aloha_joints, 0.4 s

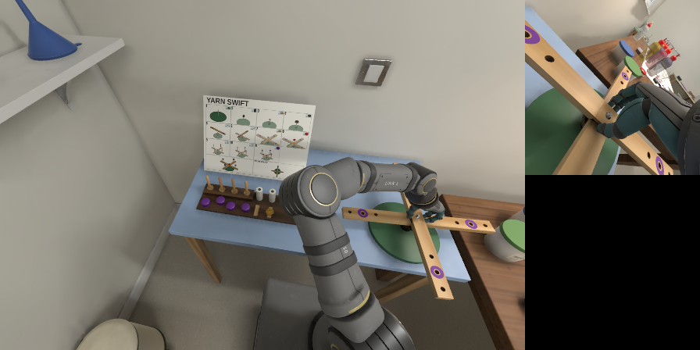R joints -42 58 -84 115 42 38 34, 414 -245 103, 2 -1 -100, 3 -100 1, 31, tips 12 17 105, 18 60 105, 3 61 105. Torso joints 514. Base. Camera 16 172 683, 64 11 -76, 17 -99 0
[-0.741, 1.015, -1.461, 2.011, 0.740, 0.659, 0.598, 0.38, 0.012, 0.017, 0.105, 0.018, 0.060, 0.105, 0.003, 0.061, 0.105, 0.514, 0.000, 0.000, 0.000]

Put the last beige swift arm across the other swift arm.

[-0.741, 1.016, -1.460, 2.012, 0.741, 0.657, 0.599, 0.42, 0.012, 0.015, 0.105, 0.018, 0.063, 0.105, 0.003, 0.062, 0.105, 0.514, 0.000, 0.000, 0.000]
